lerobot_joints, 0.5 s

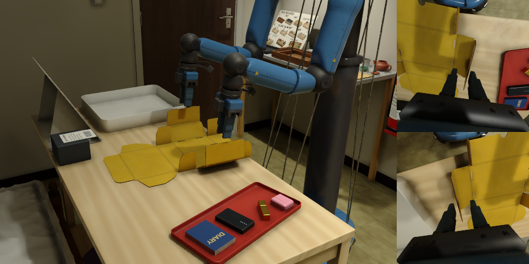R joints -10 9 101 2 -103 10, 504 -134 143, 11 6 -99, -1 100 6, 35. L joints -2 8 102 3 -104 4, 503 186 141, 11 -6 -99, 0 100 -6, 28. Torso joints 757. Base. Camera 1072 1240 663, -38 -83 -40, -91 41 0
{"right_j1.pos": -9.8, "right_j2.pos": 9.0, "right_j3.pos": 101.5, "right_j4.pos": 2.2, "right_j5.pos": -103.4, "right_j6.pos": 10.1, "right_grip.pos": 38, "left_j1.pos": -2.4, "left_j2.pos": 8.1, "left_j3.pos": 102.3, "left_j4.pos": 3.1, "left_j5.pos": -104.1, "left_j6.pos": 3.6, "left_grip.pos": 30, "t1.pos": 757.1, "forward.pos": 0.0, "left.pos": 0.0, "turn_left.pos": 0.0}

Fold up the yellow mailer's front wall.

{"right_j1.pos": -15.7, "right_j2.pos": -0.7, "right_j3.pos": 113.9, "right_j4.pos": -4.6, "right_j5.pos": -98.8, "right_j6.pos": -1.2, "right_grip.pos": 42, "left_j1.pos": -2.9, "left_j2.pos": 6.5, "left_j3.pos": 105.8, "left_j4.pos": 6.7, "left_j5.pos": -102.5, "left_j6.pos": -12.2, "left_grip.pos": 83, "t1.pos": 757.1, "forward.pos": -0.2, "left.pos": -0.1, "turn_left.pos": 0.0}
